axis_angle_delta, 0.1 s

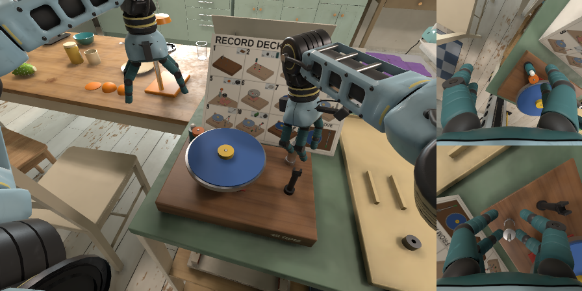R 535 20 114, -7 -25 -96, -96 28 0, 34, tips 19 -25 131, 19 25 131, -19 17 128, -19 -17 128. L 469 381 211, 0 0 -100, 71 -71 0, 112, tips 19 66 131, 19 -66 131, -19 -66 131, -19 66 131. Base. Camera 126 39 490, 62 31 -72, 45 -89 0

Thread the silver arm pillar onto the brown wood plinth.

right position: 0.1 -0.1 0.0; rotation: 0.24 0.19 0.95 1.6; gripper: 3.4; thumb: 0.0 0.0 0.0; index: 0.0 0.0 0.0; middle: 0.0 -0.5 -0.1; ring: 0.0 0.0 0.1
left position: 0.0 0.0 0.0; index: 0.0 0.0 0.0; middle: 0.0 0.0 0.0
base: 0.0 0.0 0.0
